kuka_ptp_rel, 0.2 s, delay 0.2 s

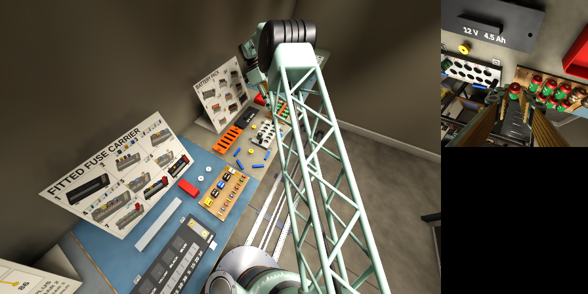R joints -37 65 51 -28 95 -54, 841 419 936, -8 -64 -76, 99 6 -15, 25. Torso joints 92. Base. Camera 41 252 1513, 50 34 -80, 57 -82 0

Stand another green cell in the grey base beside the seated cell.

PTP_REL {A1 3.45, A2 -3.43, A3 4.87, A4 11.12, A5 -0.38, A6 -13.78}
GRIP(16.8)
